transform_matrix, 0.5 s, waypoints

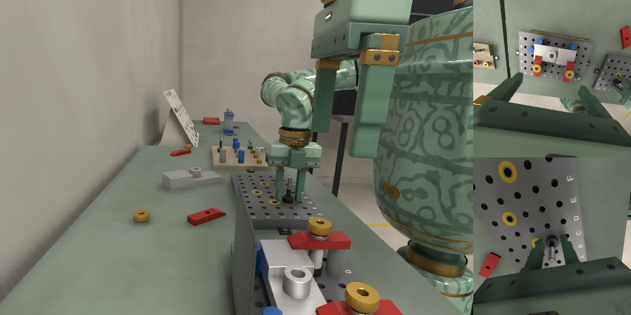R 390 -10 23, 0 0 -100, -100 5 0, 33. L 446 308 224, -1 0 -100, -8 -100 0, 110. Base. Camera 582 597 269, -11 -96 -25, -99 10 6
right matrix: -0.047 -0.999 -0.003 0.390 -0.999 0.047 -0.001 -0.010 0.001 0.003 -1.000 0.023; gripper: 0.033
left matrix: 0.997 -0.080 -0.006 0.446 -0.080 -0.997 -0.004 0.308 -0.006 0.004 -1.000 0.224; gripper: 0.110
base: 0.000 0.000 0.000

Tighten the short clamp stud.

right matrix: -0.098 -0.995 -0.004 0.391 -0.995 0.098 -0.001 -0.009 0.001 0.004 -1.000 0.023; gripper: 0.000
left matrix: 0.997 -0.080 -0.007 0.446 -0.080 -0.997 -0.004 0.308 -0.006 0.004 -1.000 0.224
